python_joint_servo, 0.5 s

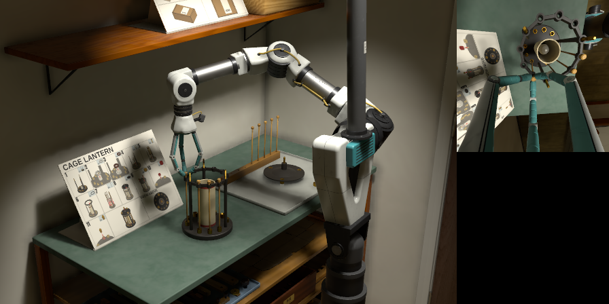R joints 123 2 -117 70 -52 79 93, 541 134 219, -3 2 -100, -81 59 3, 6, tips 0 -9 198, 10 5 199, -8 5 199. Torso joints 298. Base. Camera -777 1592 1108, 57 -73 -38, -79 -61 0
arm.servo_j([2.155, 0.040, -2.040, 1.229, -0.904, 1.374, 1.624])
arm.gripper.move(0.006)
arm.move_thumb(0.000, -0.009, 0.198)
arm.move_index(0.010, 0.005, 0.199)
arm.move_middle(-0.008, 0.005, 0.199)
torso.move(0.298)
base.move(0.000, 0.000, 0.000)

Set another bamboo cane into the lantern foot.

arm.servo_j([2.150, 0.042, -2.042, 1.234, -0.908, 1.369, 1.624])
arm.gripper.move(0.000)
arm.move_thumb(0.000, -0.004, 0.197)
arm.move_index(0.001, 0.001, 0.195)
arm.move_middle(0.001, 0.001, 0.195)
